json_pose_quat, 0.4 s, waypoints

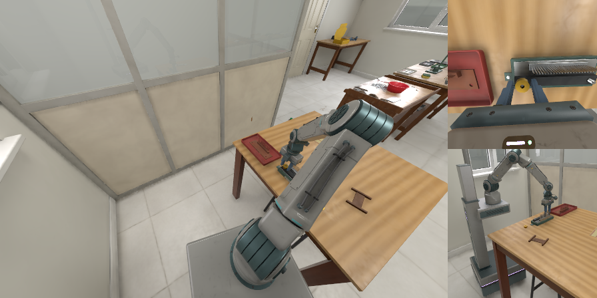R 407 -375 827, -1 1 -100, -97 -25 1, 37. Base. Camera 1 126 1514, 67 -21 -71, -30 -96 0
{"arm": {"position": [0.407, -0.375, 0.827], "rotation": [0.000, 0.791, -0.611, -0.007], "gripper": 0.037}, "base": [0.000, 0.000, 0.000]}

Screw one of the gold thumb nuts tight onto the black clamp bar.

{"arm": {"position": [0.407, -0.375, 0.826], "rotation": [0.000, 0.801, -0.598, -0.003], "gripper": 0.000}}
